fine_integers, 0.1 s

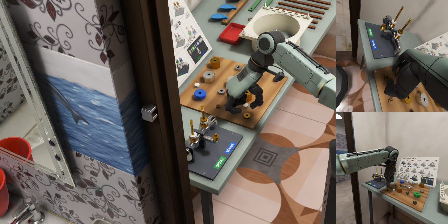R 295 360 32, 5 -14 -99, -33 93 -14, 15, tips 22 32 129, 23 81 131, 8 52 89, -13 48 80. Camera -1084 283 1347, 71 18 -68, 15 -98 -10
29471,35954,3232,-5274,30638,-2224,1546,2208,3189,12879,2301,8075,13052,818,5216,8932,-1336,4822,7973

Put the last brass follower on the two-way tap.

29503,35900,2691,-5371,30618,-2215,1539,2199,3201,12878,2302,8078,13047,820,5221,8862,-1338,4814,7919
